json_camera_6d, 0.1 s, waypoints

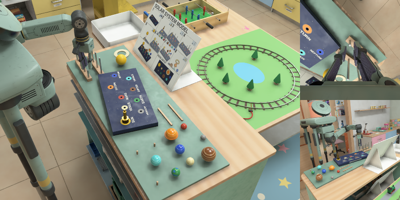R -311 -174 1529, 1 72 69, -94 -22 24, 20. Base. Camera 1029, 0 -73 -69
{"arm": {"position": [-0.311, -0.174, 1.529], "rotation": [-0.329, 0.654, -0.681, -0.944, -0.224, 0.241], "gripper": 0.020}, "base": [0.000, 0.000, 0.000]}

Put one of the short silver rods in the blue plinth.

{"arm": {"position": [-0.310, -0.157, 1.545], "rotation": [-0.342, 0.652, -0.677, -0.940, -0.235, 0.249], "gripper": 0.020}, "base": [0.000, 0.000, 0.000]}
